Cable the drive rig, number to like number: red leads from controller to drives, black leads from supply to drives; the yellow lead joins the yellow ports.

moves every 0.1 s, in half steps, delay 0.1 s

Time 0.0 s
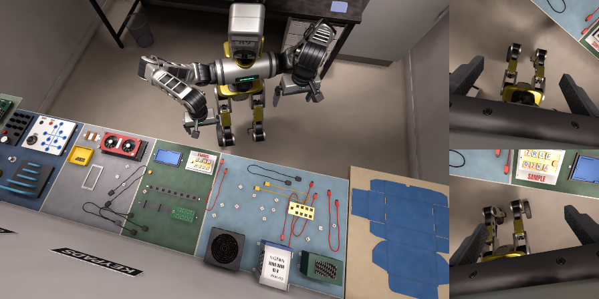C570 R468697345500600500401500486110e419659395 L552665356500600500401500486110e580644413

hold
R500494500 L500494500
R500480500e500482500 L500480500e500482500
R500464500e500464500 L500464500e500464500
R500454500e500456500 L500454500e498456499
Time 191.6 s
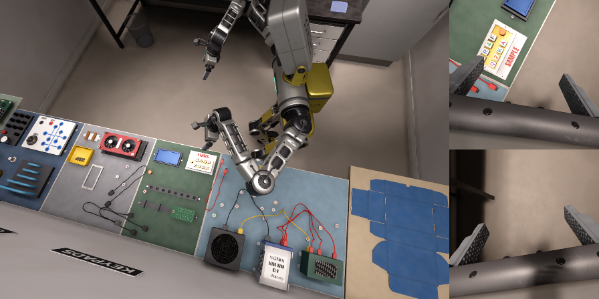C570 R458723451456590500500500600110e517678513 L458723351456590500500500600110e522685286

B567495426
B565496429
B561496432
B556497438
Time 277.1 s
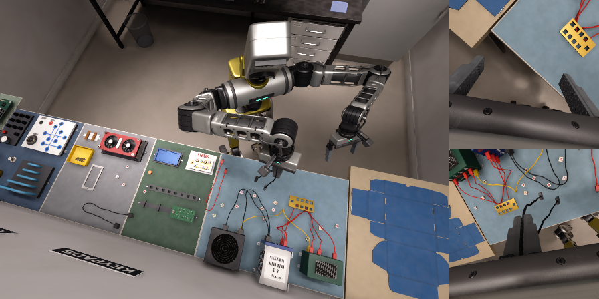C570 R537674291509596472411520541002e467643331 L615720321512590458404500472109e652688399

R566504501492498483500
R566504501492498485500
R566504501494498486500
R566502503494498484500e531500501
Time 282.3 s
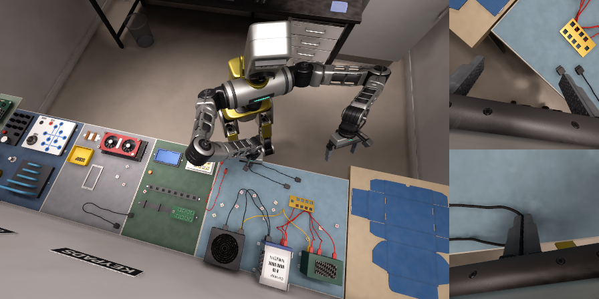C570 R519769324496598482401499516002e469669312 L615720321512590458404500472109e652688399

Re491514495
R498502499
hold
hold
R500500500
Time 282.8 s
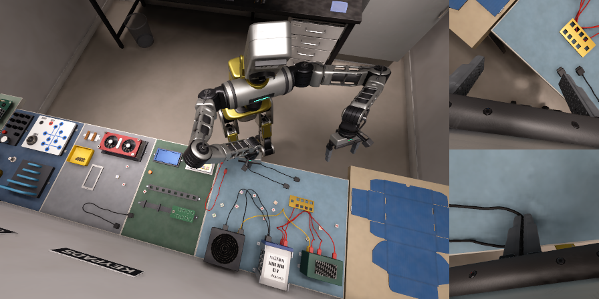C570 R518770325497598481401500516002e467673311 L615720321512590458404500472109e652688399

R500500500500500500516
hold
hold
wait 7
R500490500
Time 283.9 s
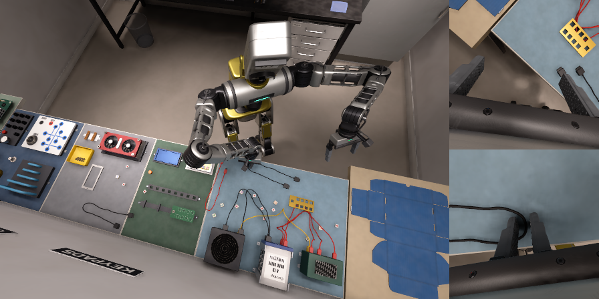C570 R518770325497598481401500516018e467673311 L615720321512590458404500472109e652688399

R501476498500500500507
R497456489498496499500 L496500499
R493440475494492498526 L493502496
R486430454490484499500 L486504492
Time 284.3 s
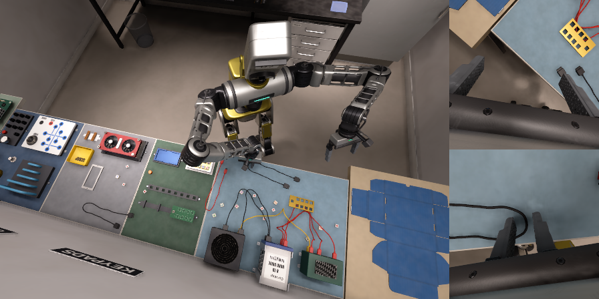C570 R518765324497598481401500515025e464670312 L614720321512590458404499471109e652688399

R483424437488478499520e431460536 L480504490
R482422426488476499500e426468539 L478504489
R480424425486474498520e428480539 L479504487
R480422425485474500500e430502532 L479506487
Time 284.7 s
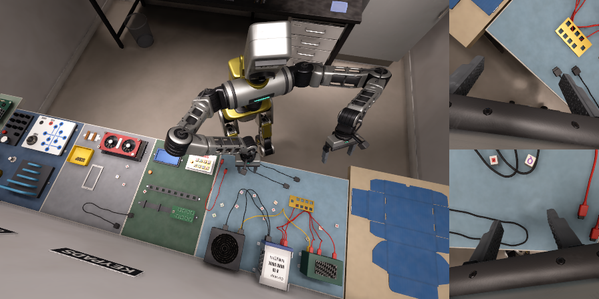C570 R514748311502596473400502500064e449662320 L610721319512590458404500472109e651687395

R481422423484476499518e436516525 L479506487
R480426425484476499500 L479504487
R481430430485476502508 L480504490
R486446448489482503500 L485502494
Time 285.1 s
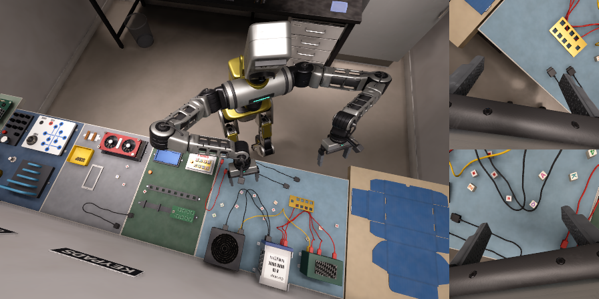C570 R510731295510592463402502481102e435663327 L606722316512590458404500471109e649687389

R491464466491490502500 L492502493
R496482484 L495500496
R499496496498498499500 L498500499
hold
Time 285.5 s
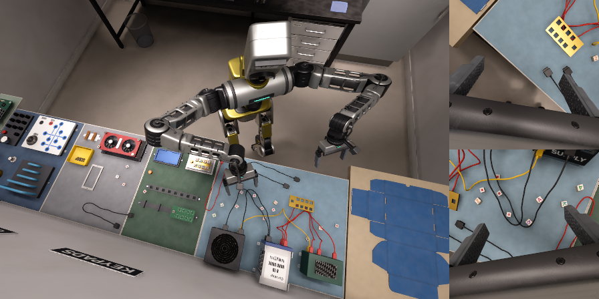C570 R507722287512590458404500472110e432664329 L603723315512590458404500471109e648687387

R500502500
hold
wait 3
R502500499
hold
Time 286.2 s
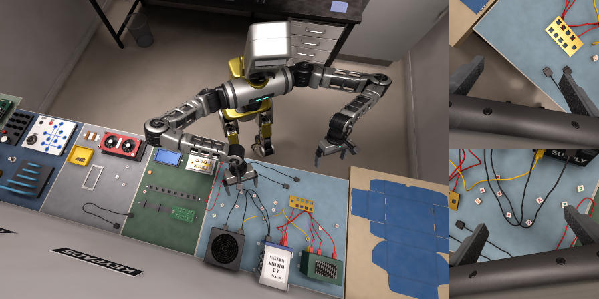C570 R507723286513590458404500471110e432664329 L603723315512590458404500472109e648687387

R500500500
hold
R505504504500498500497 L502500501500496500500
R515510506502492501500 L508500502502492501500
R530518511502484501494 L516500503501486502491
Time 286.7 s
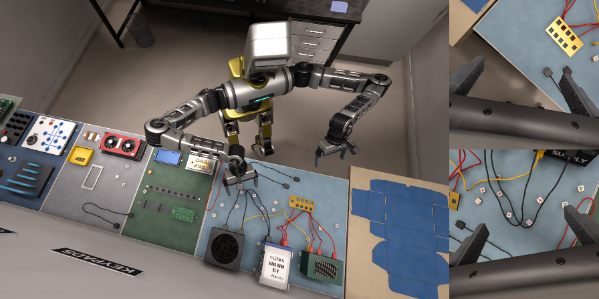C570 R508723287513590458404500471107e432664329 L603723315513590458404500470109e648687387

R546528515502476501500 L526500505498476506500
R558536521503470503492e538498476 L533500508498470508493
R564540523503468503500e548498472 L535500508500468508500
R565542525502466501492e546504472 L537500509500466508492
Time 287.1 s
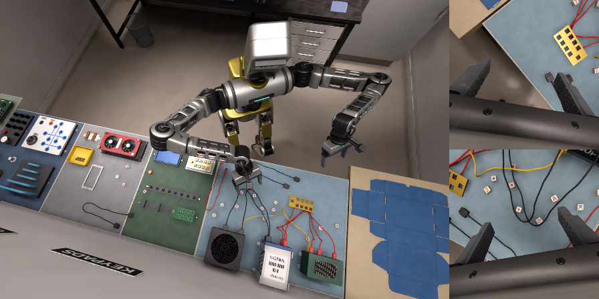C570 R517729290518591462411499455093e438664324 L609723316516590460411496455093e649687389

R565540525502466499500 L536500506498466506500
R565540525501466498492 L535502508498468506492
R566540524501466498500 L535502508498468508500
R565540525501466498493 L535500508496466507493
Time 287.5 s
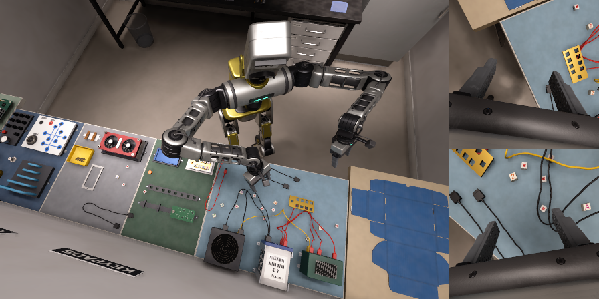C570 R532738295527591469425500434077e448666318 L617723318521591464425491434077e650688392

R564540525499466498500e552518480 L537500509496466505500
R562538524497466497493e551518482 L535500508497468503492
R560536522497468497500e549522483 L533500508497468503500
R551530519499474498497 L527500506497474503500
